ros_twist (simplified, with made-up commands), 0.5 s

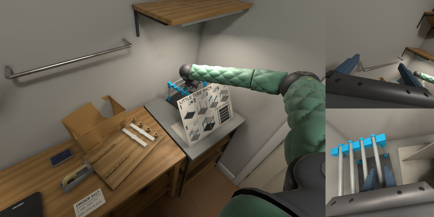R 850 -555 177, 26 -53 -81, -93 -37 -5, 25. L 620 331 680, 91 -40 -7, -39 -92 6, 110. Base. Head -22 45. Camera 137 -30 812, 65 -26 -71, -37 -93 0

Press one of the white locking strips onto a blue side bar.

right_twist: {linear: {x: -0.012, y: 0.060, z: 0.064}, angular: {x: 0.00, y: 0.02, z: 0.23}}
right_gripper: {position: 0.025}
left_twist: {linear: {x: -0.001, y: -0.001, z: 0.000}, angular: {x: 0.00, y: 0.00, z: 0.00}}
left_gripper: {position: 0.110}
cmd_vel: {linear: {x: 0.000, y: 0.000}, angular: {z: 0.000}}
head: {pan: 0.00, tilt: 0.00}
